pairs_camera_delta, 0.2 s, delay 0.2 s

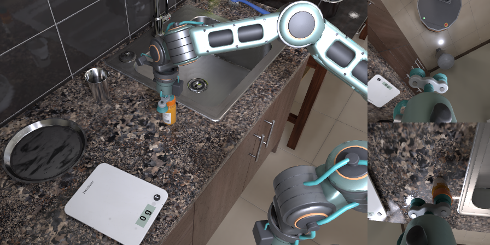R -54 -47 977, -5 72 69, 34 -63 69, 0. L 162 227 601, -1 66 75, 15 74 -65, 40. Camera 1699, 0 -67 -75

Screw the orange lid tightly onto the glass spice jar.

R: position x=-4 y=+11 z=+22 rotation rx=-6.6 ry=+0.0 rz=+1.4 | L: position x=+0 y=+1 z=+1 rotation rx=+0.1 ry=-0.1 rz=+0.0
